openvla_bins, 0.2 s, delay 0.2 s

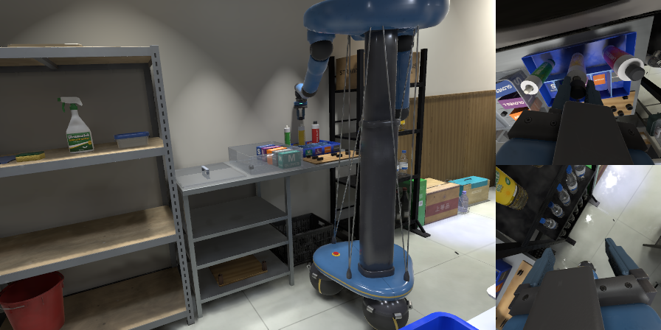R 1013 -344 1997, 25 78 57, 90 3 -44, 94. L 398 -354 2229, 7 97 22, 100 -7 0, 29. Base. Camera 1234, -7 -97 -22

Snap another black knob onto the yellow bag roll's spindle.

128 128 128 128 128 128 255 129 140 129 128 128 128 1 128 128 128
